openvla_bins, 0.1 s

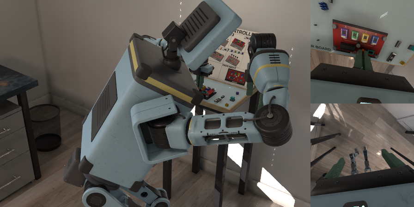R 353 -13 1381, 0 88 48, 12 48 -87, 110. L 228 -90 2007, 0 88 48, 79 29 -54, 4. Base. Camera 1757, 0 -88 -48

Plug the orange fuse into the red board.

128 128 128 128 128 128 255 128 129 129 128 128 128 0 128 128 128
